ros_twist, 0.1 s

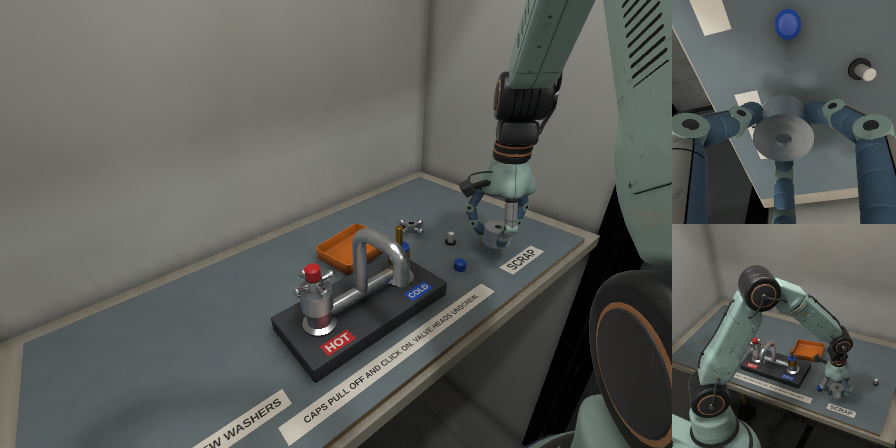R 302 -308 72, 0 0 -100, 75 -66 0, 42, tips 0 -29 146, 24 14 146, -26 15 146. Base. Camera -1 254 456, 72 -47 -51, -58 -81 -8

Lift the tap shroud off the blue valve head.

twist: {linear: {x: -0.010, y: -0.034, z: -0.123}, angular: {x: 0.00, y: 0.01, z: -0.34}}
gripper: {position: 0.027}
thumb: {thumb_x: 0.000, thumb_y: 0.000, thumb_z: 0.000}
index: {index_x: 0.000, index_y: 0.000, index_z: 0.000}
middle: {middle_x: 0.000, middle_y: 0.000, middle_z: 0.000}
cmd_vel: {linear: {x: 0.000, y: 0.000}, angular: {z: 0.00}}
